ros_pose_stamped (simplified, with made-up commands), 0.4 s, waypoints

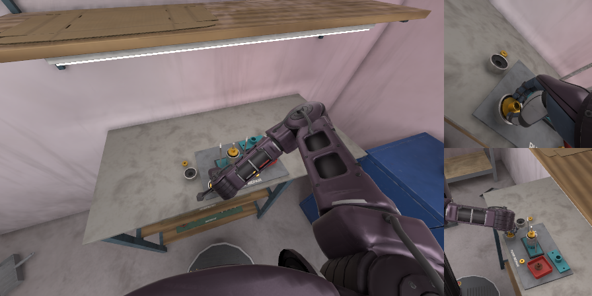R 392 -13 953, -1 0 -100, 98 18 -1, 27, tips 12 20 105, 20 60 106, 6 59 105, -8 34 55, -18 33 50. Base. Head -7 52. Camera 126 -11 1522, 62 -7 -78, -12 -99 0
pose: {position: {x: 0.3924, y: -0.0126, z: 0.9529}, orientation: {x: -0.639, y: -0.769, z: 0.004, w: 0.001}}
gripper: {position: 0.0271}
thumb: {thumb_x: 0.0123, thumb_y: 0.0196, thumb_z: 0.1045}
index: {index_x: 0.0198, index_y: 0.0596, index_z: 0.1058}
middle: {middle_x: 0.0055, middle_y: 0.0591, middle_z: 0.1054}
ring: {ring_x: -0.0084, ring_y: 0.0338, ring_z: 0.0551}
little: {little_x: -0.0178, little_y: 0.0329, little_z: 0.0498}
base: {forward: 0.0000, left: 0.0000, turn_left: 0.000}
head: {pan: -0.122, tilt: 0.901}

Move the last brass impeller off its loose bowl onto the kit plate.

pose: {position: {x: 0.3926, y: -0.0126, z: 0.9531}, orientation: {x: -0.639, y: -0.769, z: 0.004, w: 0.000}}
gripper: {position: 0.0125}
thumb: {thumb_x: 0.0124, thumb_y: 0.0263, thumb_z: 0.1045}
index: {index_x: 0.0199, index_y: 0.0493, index_z: 0.1054}
middle: {middle_x: 0.0055, middle_y: 0.0507, middle_z: 0.1055}
ring: {ring_x: -0.0084, ring_y: 0.0339, ring_z: 0.0545}
little: {little_x: -0.0175, little_y: 0.0328, little_z: 0.0498}
